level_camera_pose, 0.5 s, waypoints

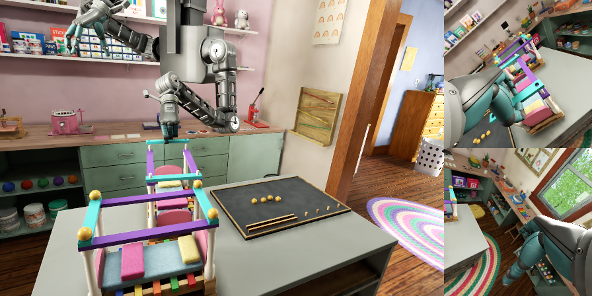R -448 -10 867, 0 100 0, -56 0 -83, 96, tips 15 -12 123, 21 106 124, 4 106 125, -13 107 122. L -176 274 779, 1 100 -4, -25 4 97, 8, tips 18 -31 107, 18 -62 108, 6 -45 63, -11 -43 56. Base. Camera 507, 2 34 94, 100 -6 0
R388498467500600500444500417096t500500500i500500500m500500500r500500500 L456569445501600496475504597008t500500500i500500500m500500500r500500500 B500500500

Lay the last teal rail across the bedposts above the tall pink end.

L456569445501600496478504597000t500496498i501505498
